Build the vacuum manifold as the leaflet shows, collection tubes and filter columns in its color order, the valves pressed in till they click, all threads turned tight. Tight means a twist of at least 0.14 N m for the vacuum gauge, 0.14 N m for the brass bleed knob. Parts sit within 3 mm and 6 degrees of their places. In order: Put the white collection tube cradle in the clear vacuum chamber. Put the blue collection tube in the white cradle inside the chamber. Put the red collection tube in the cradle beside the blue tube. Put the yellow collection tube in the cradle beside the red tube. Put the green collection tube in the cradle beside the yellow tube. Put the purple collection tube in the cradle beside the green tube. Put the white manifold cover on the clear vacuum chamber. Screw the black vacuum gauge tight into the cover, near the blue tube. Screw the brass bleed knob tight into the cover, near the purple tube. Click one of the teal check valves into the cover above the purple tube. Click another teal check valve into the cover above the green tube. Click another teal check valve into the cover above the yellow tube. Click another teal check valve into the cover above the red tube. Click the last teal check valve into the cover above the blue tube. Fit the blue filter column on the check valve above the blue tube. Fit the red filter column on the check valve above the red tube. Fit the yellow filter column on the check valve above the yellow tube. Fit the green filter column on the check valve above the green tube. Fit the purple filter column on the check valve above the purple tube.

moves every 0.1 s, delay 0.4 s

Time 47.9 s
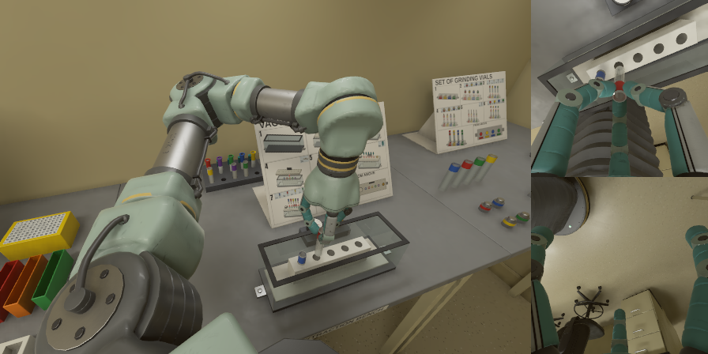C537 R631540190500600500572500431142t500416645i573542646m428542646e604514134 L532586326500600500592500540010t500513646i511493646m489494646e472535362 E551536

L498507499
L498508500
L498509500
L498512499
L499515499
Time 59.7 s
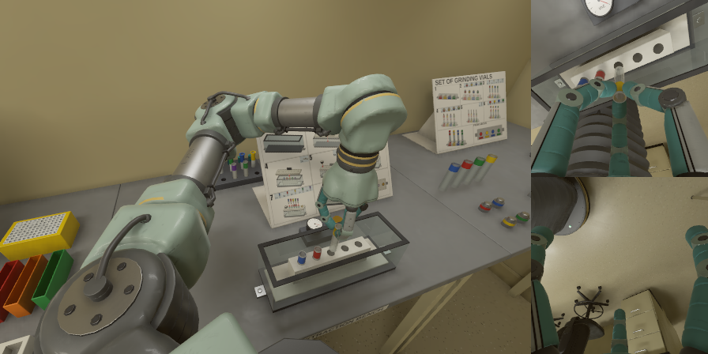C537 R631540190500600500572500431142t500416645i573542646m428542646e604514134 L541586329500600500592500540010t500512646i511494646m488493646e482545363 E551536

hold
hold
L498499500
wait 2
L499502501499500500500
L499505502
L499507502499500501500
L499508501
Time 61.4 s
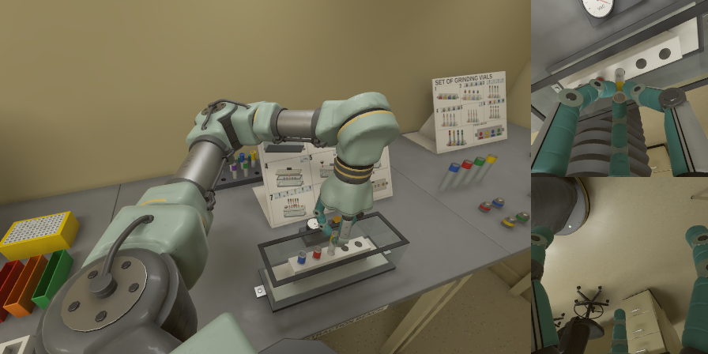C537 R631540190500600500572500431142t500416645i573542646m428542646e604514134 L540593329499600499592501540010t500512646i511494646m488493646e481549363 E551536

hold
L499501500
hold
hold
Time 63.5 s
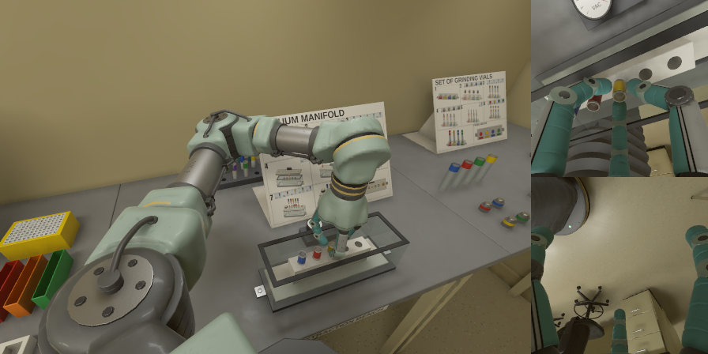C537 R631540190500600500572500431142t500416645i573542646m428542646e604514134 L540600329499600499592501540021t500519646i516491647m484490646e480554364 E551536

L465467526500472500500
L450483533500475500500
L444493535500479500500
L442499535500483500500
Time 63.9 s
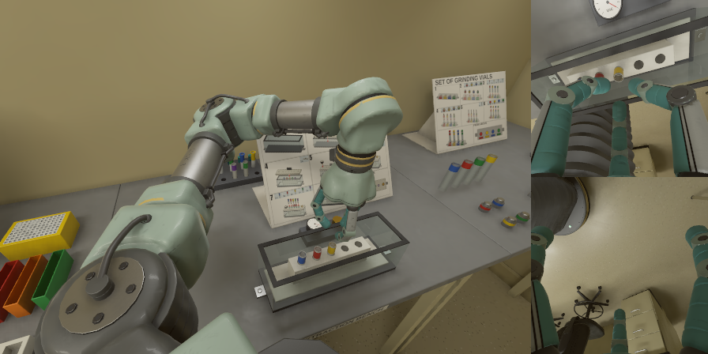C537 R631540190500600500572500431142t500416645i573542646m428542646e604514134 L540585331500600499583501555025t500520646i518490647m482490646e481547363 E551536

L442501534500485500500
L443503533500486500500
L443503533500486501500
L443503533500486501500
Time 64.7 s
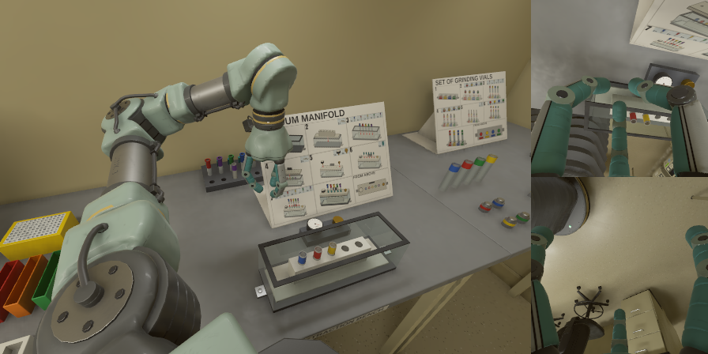C537 R631540190500600500572500431142t500416645i573542646m428542646e604514134 L504580355501600499548501588025t500520646i518490647m482490646e440545357 E551536

L444503534501486501500
L446504536501484501500
L450505540500481500500
L460507547500474500500
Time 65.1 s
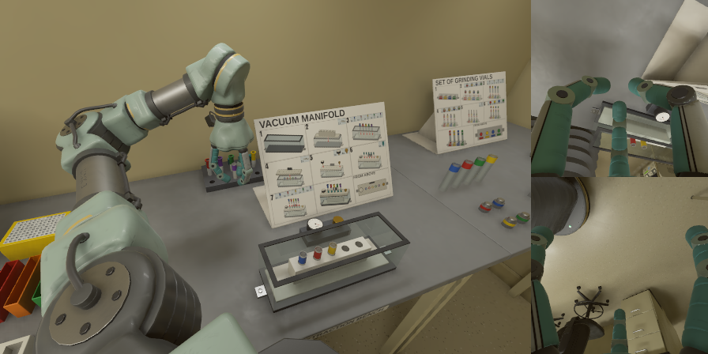C537 R631540190501600500572500431142t500416645i573542646m428542646e605514134 L481582368500600499530501595025t500520646i518490647m482490646e420550347 E551536

L475509553501468500500
L499511554501464501500
L521512552501462501500
L540511547501463501500
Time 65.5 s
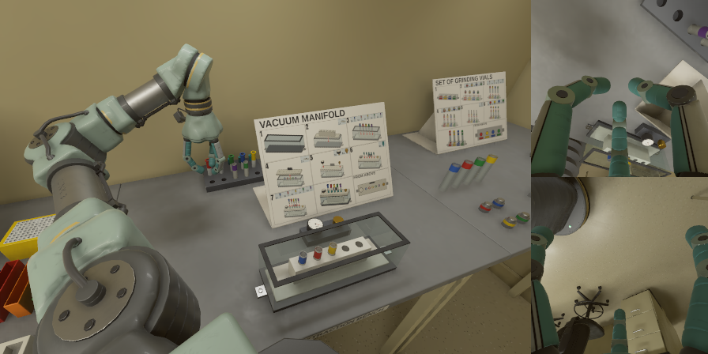C537 R631540190501600500572500431142t500416645i573542646m428542646e605514134 L466583381501600499512501599025t500520646i518490647m482490646e414551342 E551536

L549511542501465501500
L553511538501467500500
L551513535501469500500
L540517527501475500500
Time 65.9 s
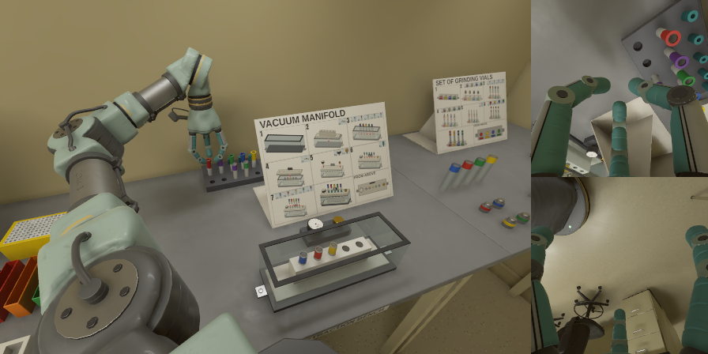C537 R631540191501600500572500431142t500416645i573542646m428542646e605514134 L465588400501600499468501595025t500521646i518490647m482490646e421550347 E551536

L527520517501483500500
L513515507
L505507502
hold
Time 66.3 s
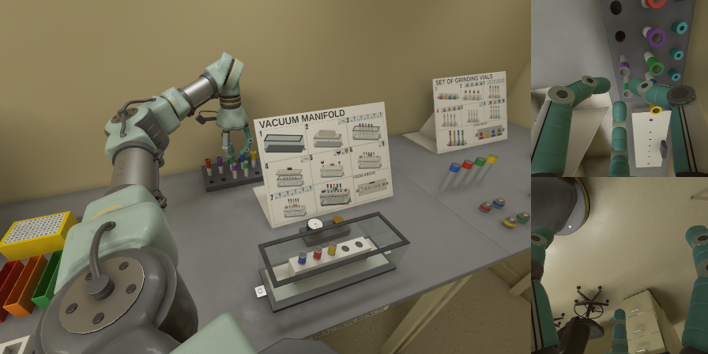C537 R631540190501600500572500431142t500416645i573542646m428542646e604514134 L482593414500600499434501575025t500521646i518490647m482490646e440549357 E551536

hold
hold
hold
hold
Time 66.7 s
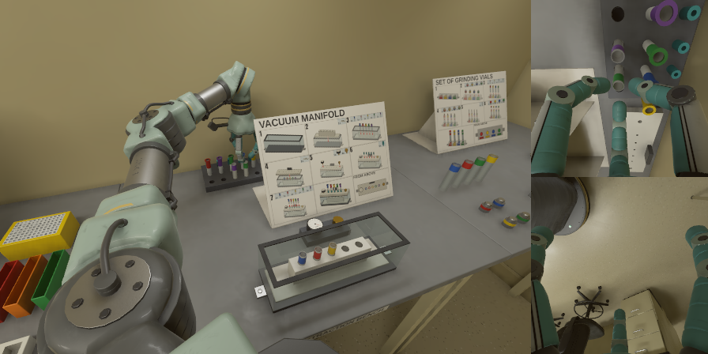C537 R631540190501600500572500431142t500416645i573542646m428542646e604514133 L487598417500600500426501567025t500521646i518490647m482490646e448551360 E551536

hold
hold
hold
L500498498
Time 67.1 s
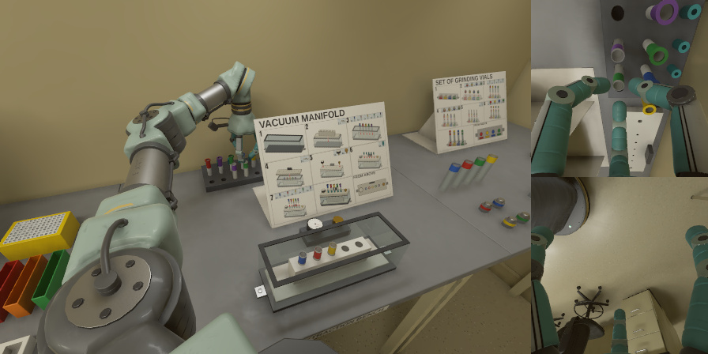C537 R631540190501600500572500431142t500416645i573542646m428542646e604514133 L488598417500600500426500568025t500521646i518490647m482490646e448551360 E551536

L501498498
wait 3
L500504498
L500510498
L499515499
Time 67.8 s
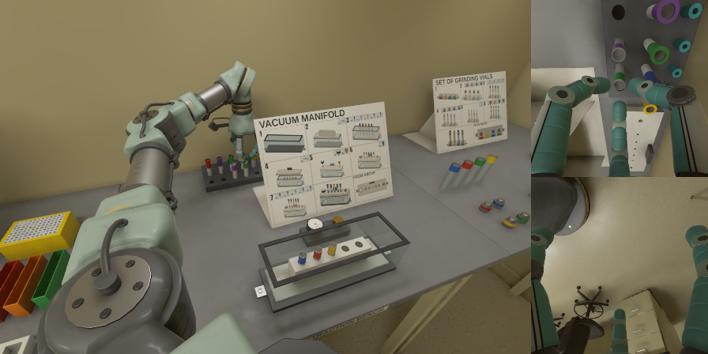C537 R631540190501600500572500431142t500416645i573542646m428542646e604514133 L488598417500600500426500568025t500521646i518490647m482490646e448551360 E551536

L499515499
L499510499
hold
hold
Lt500496500i496502500m503502500
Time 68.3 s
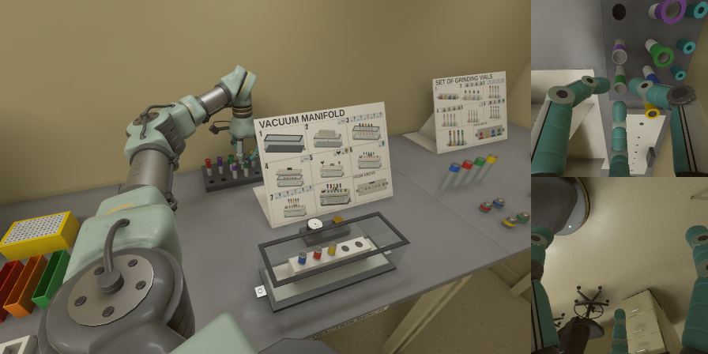C537 R631540190501600500572500431142t500416645i573542645m428542646e604514134 L488601417500600500426500568025t500521646i518490647m482490646e448553360 E551536

hold
Lt500496500i495503500m504502500
Lt500496500i495503500m504502500
Lt500496500i495503500m504502500
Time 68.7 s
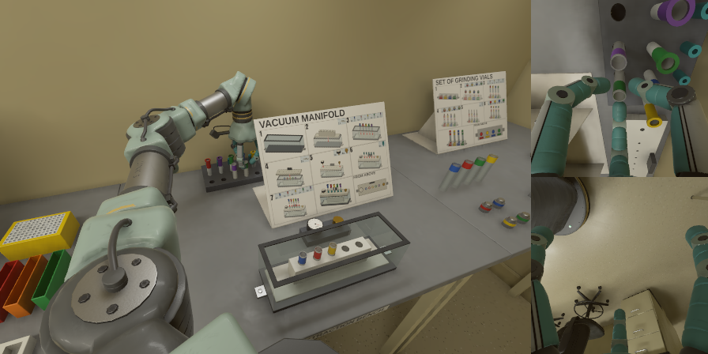C537 R631540190501600500572500431142t500416645i573542646m428542646e604514133 L488604417500600500426500568025t500521646i518490647m482490646e447554360 E551536

Lt500496500i495503500m504502500
Lt500498499i497502498m502502499
Lt500493497i490506494m509505495
L500499499t500488493i484509489m515509490
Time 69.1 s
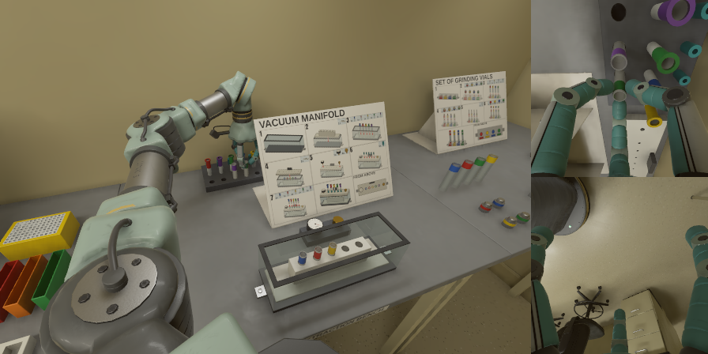C537 R631540190501600500572500431142t500416645i573542646m428542646e604514133 L488604417500600500426500568016t500516646i513492647m486492646e447554360 E551536

Lt500487493i483510489m518510489
Lt500487493m517509490
hold
hold
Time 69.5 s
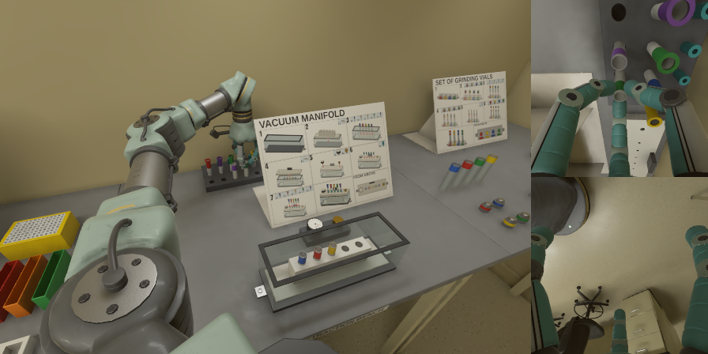C537 R631540190501600500572500431142t500416645i573542646m428542646e604514134 L488604417500600500426500568012t500514647i511494647m487493647e447554360 E551536

L500485498i484508490m516510489
L499471497
L498453494500499500500
L495444489
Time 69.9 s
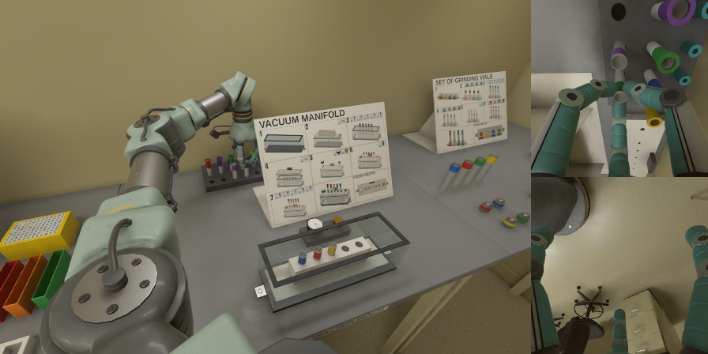C537 R631540190501600500572500431142t500416645i573542646m428542646e604514133 L488604417500600500426500568010t500513646i510495646m488492646e447554360 E551536

L493438484500498500500e495468496
L491438480e492464494
L491438478500497501500e491461491
L491439476e493462491
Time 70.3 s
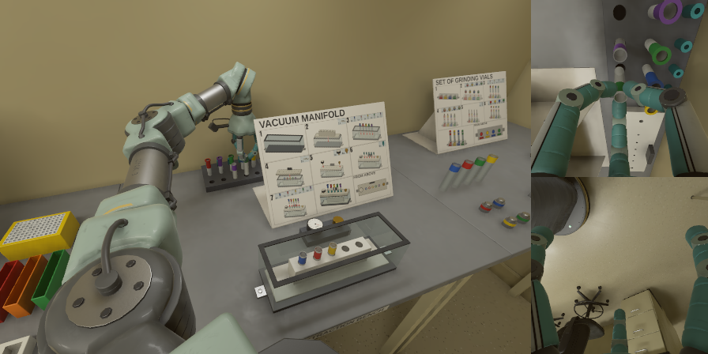C537 R631540190501600500572500431142t500416645i573542646m428542646e604514133 L488596416500600500426500567010t500513646i510494646m488493646e447551360 E551536

L494440473500497500500e493460489
L497444468e491462487
L502452459500498500500m516511490e488467485
L509463451e488475487
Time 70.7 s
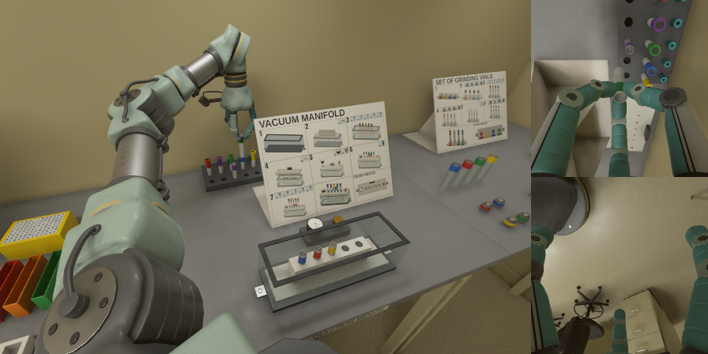C537 R631540190501600500572500431142t500416645i573542646m428542646e604514134 L485574410500600500425500566010t500513646i510494646m488493645e444539358 E551536

L516481445e488489491
L523497443e491501496
L528510445
L533517448
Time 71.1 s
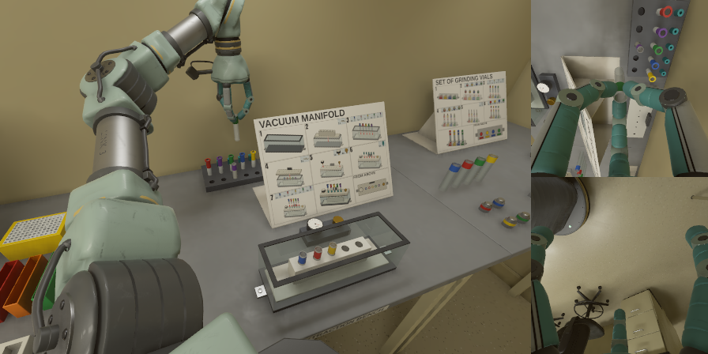C537 R631540190500600500572500431142t500416645i573542646m428542646e604514134 L484555400500600500423500564010t500513646i510494646m488493645e440526353 E551536

L537520451i485508491e511509508
L540521453
L542521455
L544521457499499499500
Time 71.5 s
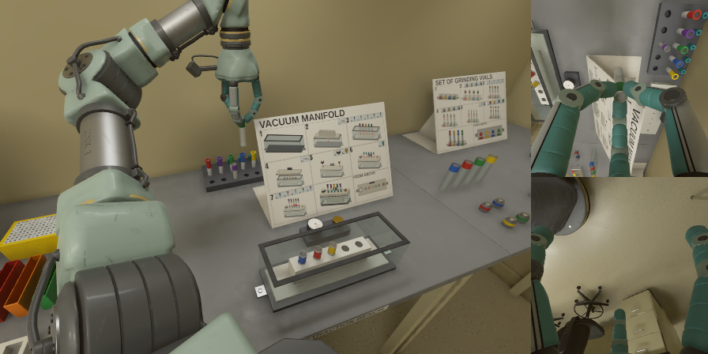C537 R631540190501600500572500431142t500416645i573542646m428542646e605514134 L491552381500600501423499563010t500513646i510494646m487493646e436525351 E551536

L547522460
L549522463499498499500
L550523464
L550523465499498498500
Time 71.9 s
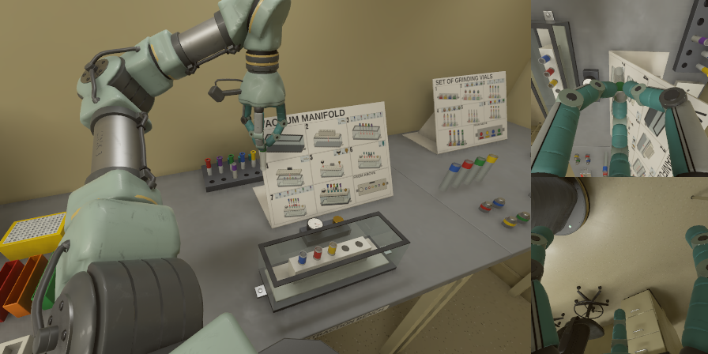C537 R631540190501600500572500431142t500416645i573542646m428542646e604514134 L505559364499600501423499563010t500513646i510494646m487493646e441527354 E551536

L550523465
L550523465499498498500
L549525466
L546526468499498499500t499487493i486509491m517509490
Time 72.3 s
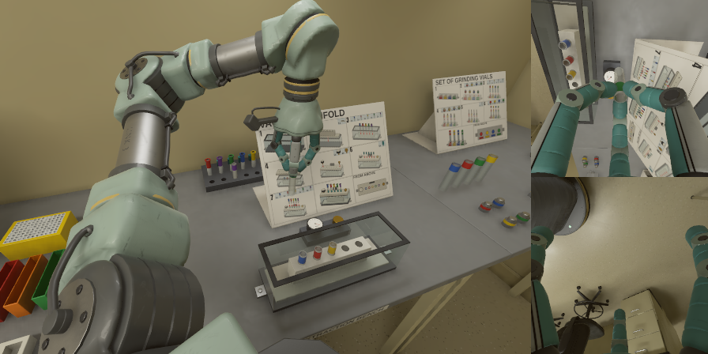C537 R631540190501600500572500431142t500416645i573542646m428542646e604514134 L521567351499600501421498562010t500513646i510494646m487493646e455528358 E551536

L535527476
L522525484
L509517493t499487493i487511491m518508490
L502508497t499492496i492508495m513505494
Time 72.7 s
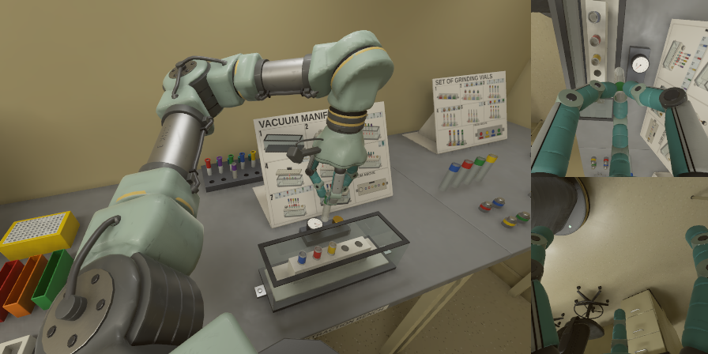C537 R631540190501600500572500431142t500416645i573542646m428542646e604514134 L539576338499600501420499560010t500513646i509493646m487494646e474530361 E551536

Lt499491496
Lt499491496
Lt499491495
hold
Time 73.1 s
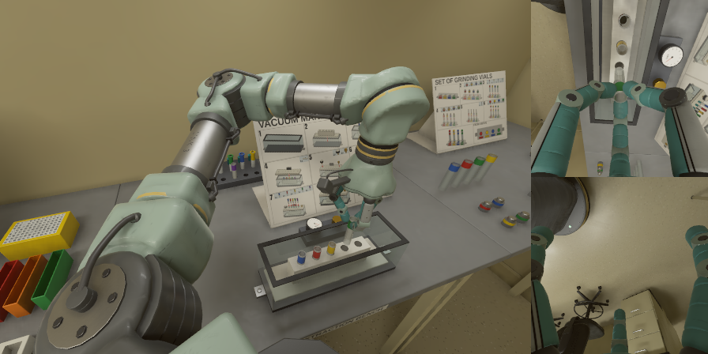C537 R631540190500600500572500431142t500416645i573542646m428542646e604514134 L549585332499600500419499559010t500513646i509493646m487494646e485534361 E551536

hold
Lt499490495i489505494m512508493
Lt499490495i488505494m512509493
Lt499490495
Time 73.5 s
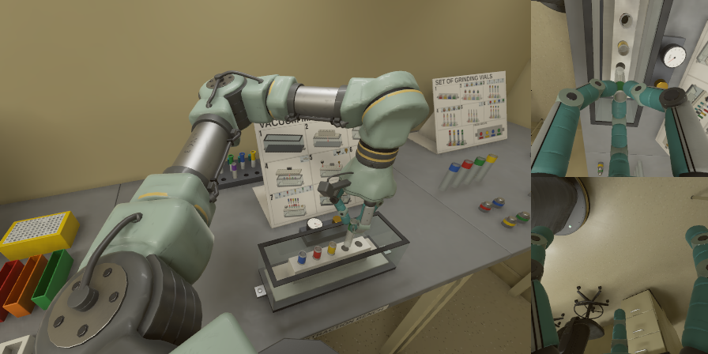C537 R631540190500600500572500431142t500416645i573542646m428542646e604514134 L549585331500600500419500559011t500513646i511495646m488492646e486535361 E551536

Lt499490495i488506493m513510492
Lt499490495
Lt499489495i487506493
Lt499489494m514510491
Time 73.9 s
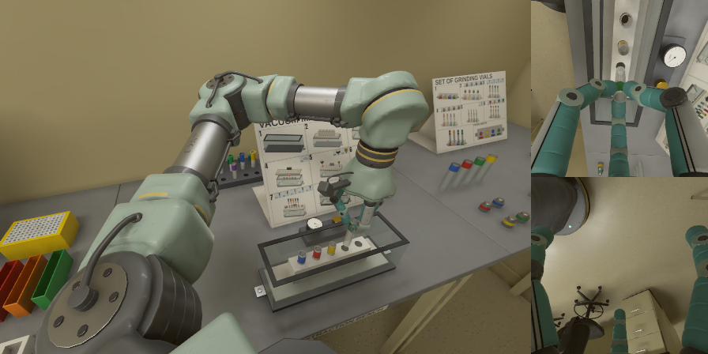C537 R631540190500600500572500431142t500416645i573542646m428542646e604514134 L549585331500600500419500559010t500513646i511495646m488492646e486535361 E551536

L498500501t499489494i487506492
Lt499488494
hold
Lt499488494i486507492m515511490
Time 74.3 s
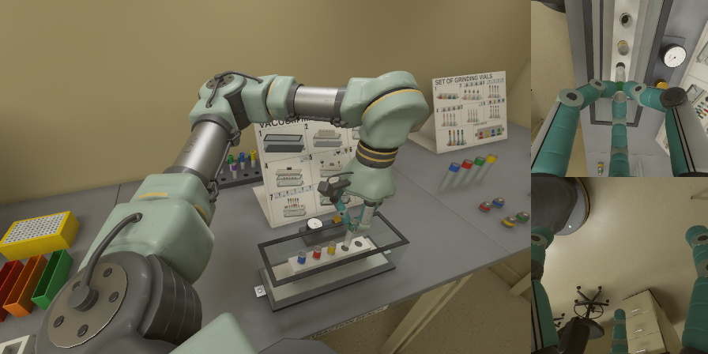C537 R631540190500600500572500431142t500416645i573542646m428542646e604514134 L549585331500600500419500559010t500513646i510495646m488492646e486535361 E551536

Lt499488494m516511490
Lt499488494
L499500499t499487493
L498503499501500499500
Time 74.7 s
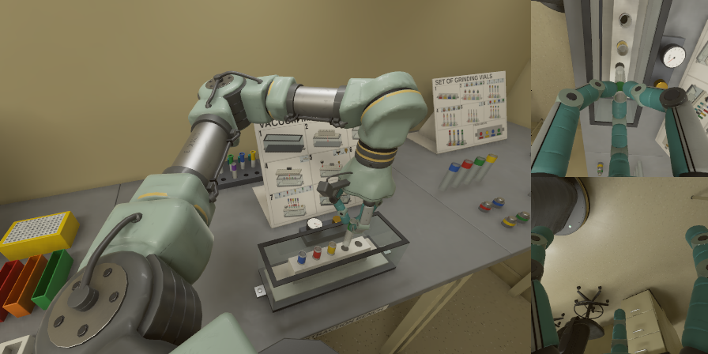C537 R631540190500600500572500431142t500416645i573542646m428542646e604514134 L549586332500600500419500559010t500513646i510494646m487493646e485535361 E551536

L498505499
L498507499
L498508499
L499510499
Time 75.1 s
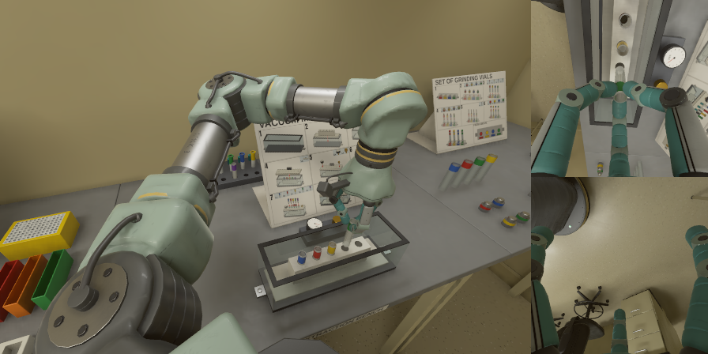C537 R631540190500600500572500431142t500416645i573542646m428542646e604514134 L549586332500600500419500559010t500513646i510494646m487493646e485535361 E551536

L499513500
L499517500
L499520500
L499521500t499487493m517512489
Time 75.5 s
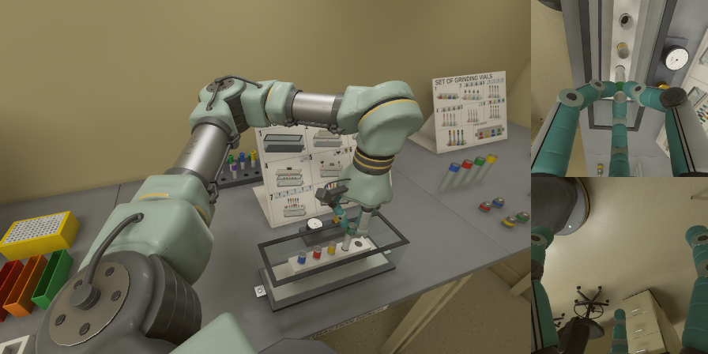C537 R631540190500600500572500431142t500416645i573542646m428542646e604514134 L549589331501600501419500559010t500513646i510494646m487493646e485537362 E551536

L499518499
L498513499
L498508500
hold
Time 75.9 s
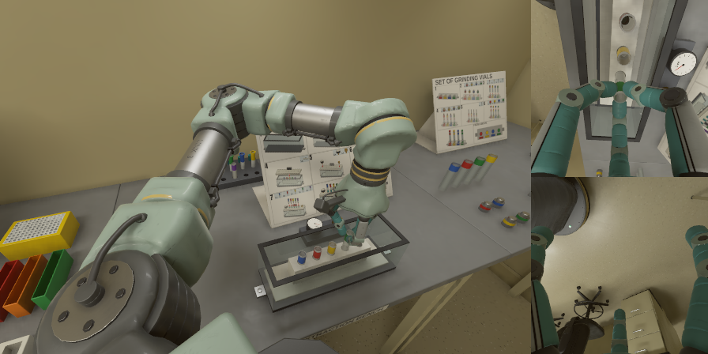C537 R631540190500600500572500431142t500416645i573542646m428542646e604514134 L549596331501600501419500559010t500513646i510494646m487493646e485542362 E551536

hold
hold
Lt499490495i490505494m513509492
Lt500497499i496502499m505503498
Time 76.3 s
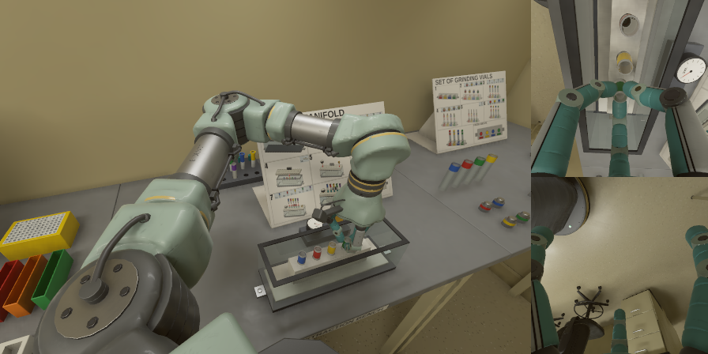C537 R631540190500600500572500431142t500416645i573542646m428542646e604514134 L549600331501600501419500559010t500513646i510494646m487493646e485544363 E551536

Lt500501500i501500500m500499500
Lt500502500i502499500m498499500
Lt500503499i503499499m497498499
hold
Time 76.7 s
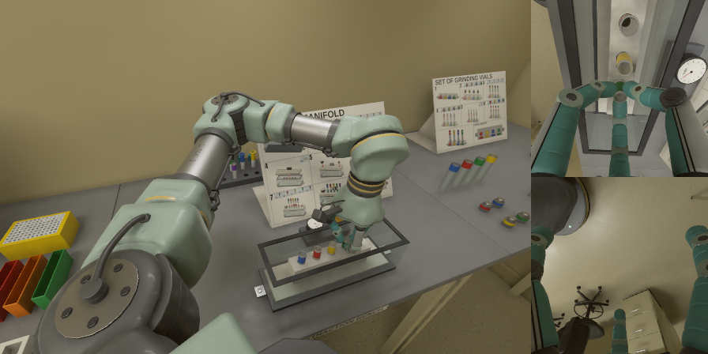C537 R631540190500600500572500431142t500416645i573542646m428542646e604514134 L549600331501600501419500559010t500513646i510494646m487493646e485544363 E551536

Lm499499500
Lt500501501i503498501
Lt500501501m500500501
Lt500502501
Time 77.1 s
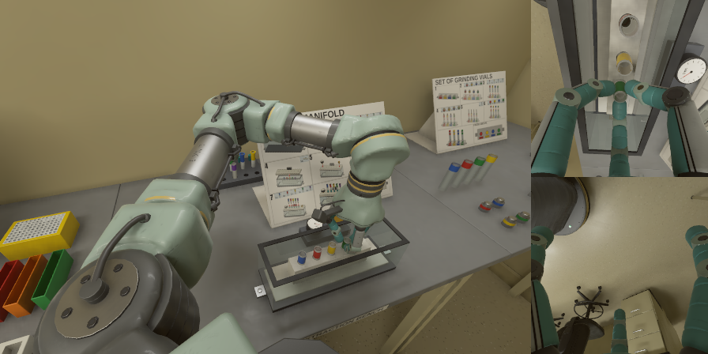C537 R631540190500600500572500431142t500416645i573542646m428542646e604514134 L549600331501600501419500559016t500516646i512493646m485491646e485544363 E551536

Li502499500
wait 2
L499486499t500502500i502499500m498499500
L496474500
L481468502t500501500
L463474505
L446485507
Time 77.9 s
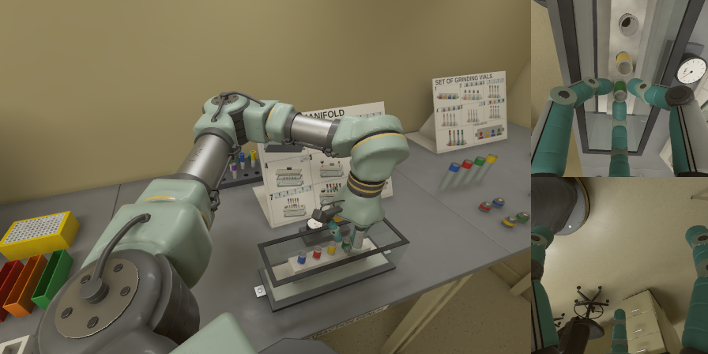C537 R631540190500600500572500431142t500416645i573542646m428542646e604514134 L549600331501600501419500559021t500519646i516491646m484491646e485544363 E551536

L438495509
L435501509
L436503509
L437503510
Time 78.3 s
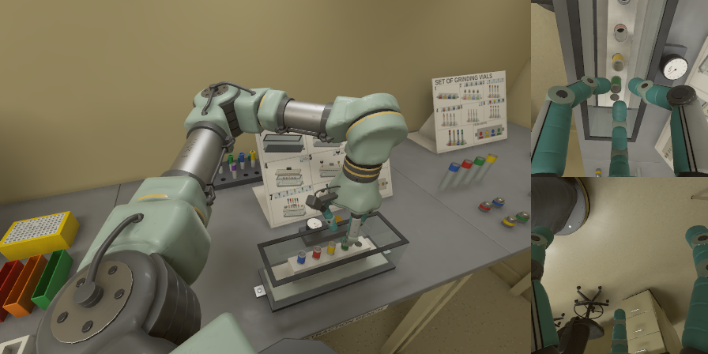C537 R631540190500600500572500431142t500416645i573542646m428542646e604514134 L543592332501600501419500559025t500520646i518490646m482490646e479539363 E551536

L437503512
L439503519
L443503526
L449504536
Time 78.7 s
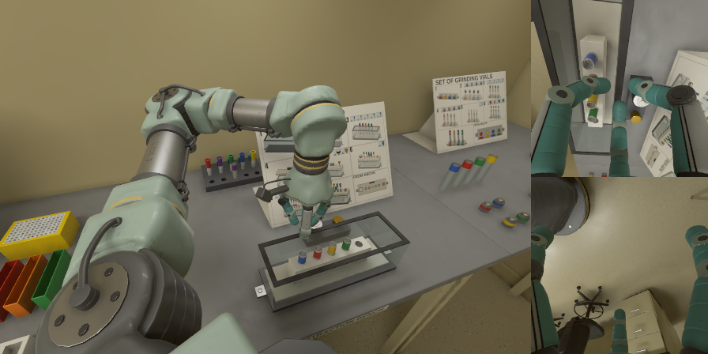C537 R631540190500600500572500431142t500416645i573542646m428542646e604514134 L522591335501600501419501559025t500520646i518490646m482490646e457541361 E551536

L455504543500500502500
L462504550
L469503554
L475503558
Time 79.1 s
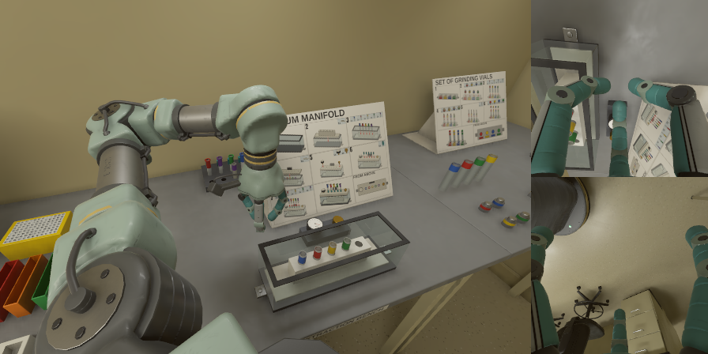C537 R631540190500600500572500431142t500416645i573542646m428542646e604514134 L500592342501600500419501559025t500520646i518490646m482490646e432547353 E551536

L480503560
L484503562
L488503563501500500500
L492502564
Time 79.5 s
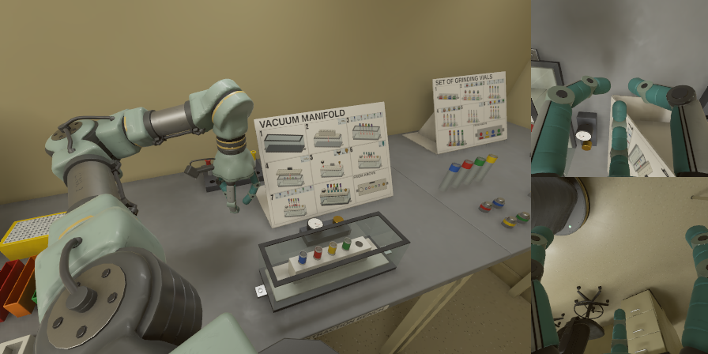C537 R631540191501600500572500431142t500416645i573542646m428542646e605514134 L486594359500600500419500559025t500520646i518490646m482490646e419552346 E551536

L495502564
L498502563e534492520
L500502561e538489520
L501501552
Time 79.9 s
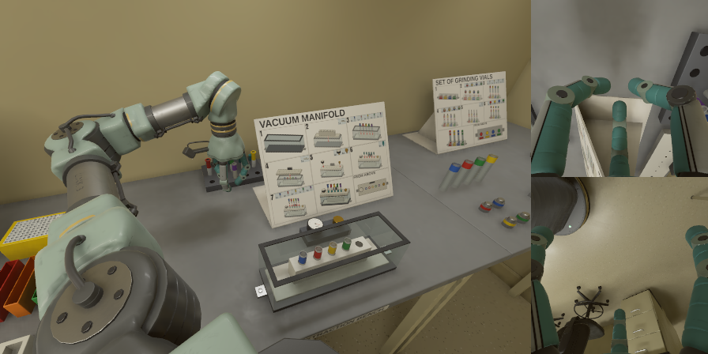C537 R631540190501600500572500431142t500416645i573542646m428542646e605514134 L480596380500600499419501559025t500520646i518490646m482490646e420551346 E551536

L502500540
L502499523
L502499510
hold
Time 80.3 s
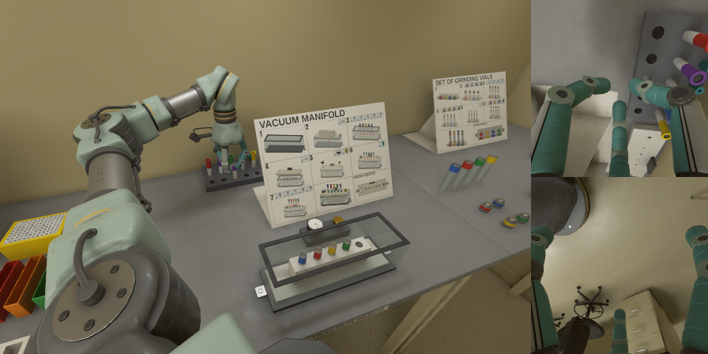C537 R631540190501600500572500431142t500416645i573542646m428542646e605514134 L478598403500600499419501559025t500520646i518490646m482490646e430550353 E551536

hold
hold
L500498499
hold
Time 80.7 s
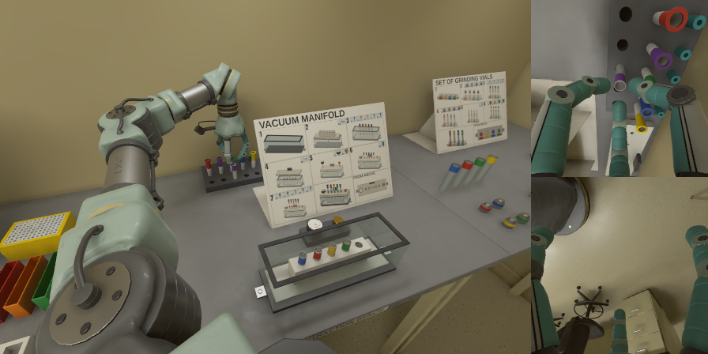C537 R631541190501600500572500431142t500416645i573542646m428542646e604514133 L478598413500600499419501559025t500520646i518490646m482490646e438548356 E551536

hold
hold
hold
L500498499
L501498498
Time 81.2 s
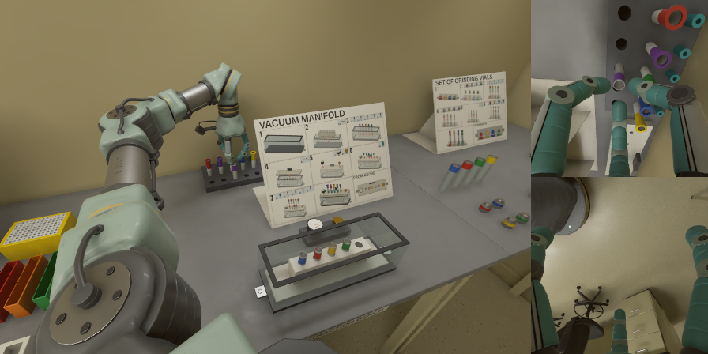C537 R631541190501600500572500431142t500416645i573542646m428542646e605514133 L478598414500600500419500559025t500520646i518490646m482490646e438548356 E551536

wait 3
L499504499
L499511499
L499516499
L499515500
L499510499
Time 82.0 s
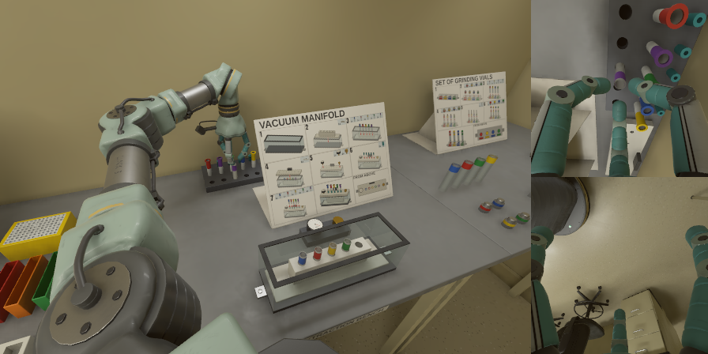C537 R631541190501600500572500431142t500416645i573542646m428542646e605514133 L479598413500600500419500559025t500520646i518490646m482490646e438548356 E551536

hold
hold
Lt500496500i497502500m503502500
Li496502500m504502500
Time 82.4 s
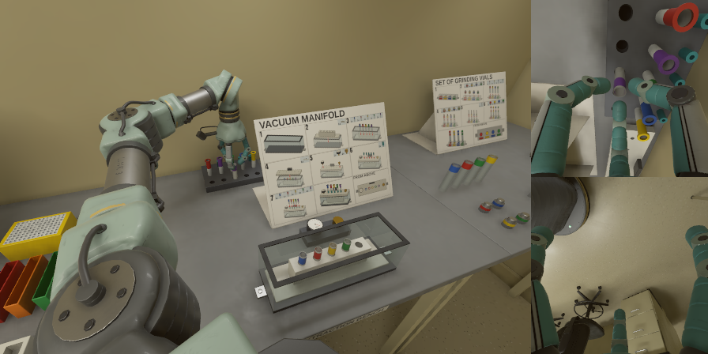C537 R631541190501600500572500431142t500416645i573542646m428542646e605514133 L479603414500600500419500559025t500520646i518490646m482490646e438549356 E551536

Lt500496500m504502500
Lt500496500i496502500m504502500
Lt500496500i496502500m504502500
Lt500496500i496502500m504503500
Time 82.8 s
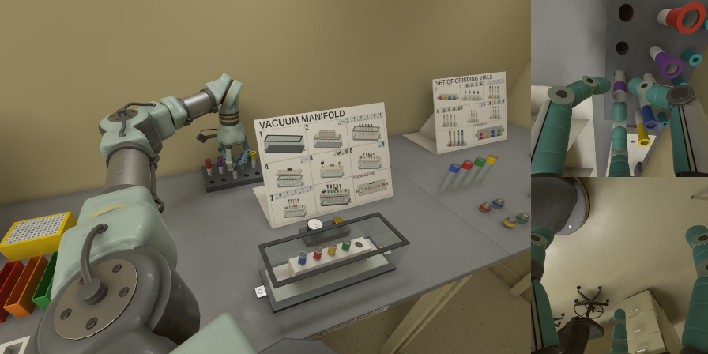C537 R631541190501600500572500431142t500416645i573542646m428542646e605514133 L478604414500600500419500559024t500520646i517490646m482490646e437550356 E551536

Lt500499500i499500500m501501500
Lt500495497i493504496m507504496
Lt500490494i487508491m514508491
Lt500486492i483510488m518510488
